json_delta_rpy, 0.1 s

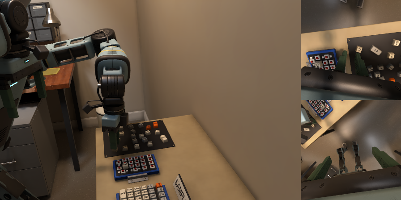R 351 -101 282, 0 0 -100, 0 -100 0, 110. L 484 96 46, -9 -1 -100, -5 100 -1, 22. Base. Camera 802 -652 546, -22 89 -40, 98 21 -6

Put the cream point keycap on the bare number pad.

{"left": {"position": {"x": -5.9, "y": 7.1, "z": -3.3}, "rotation": {"roll": -0.2, "pitch": -0.2, "yaw": -1.3}}}
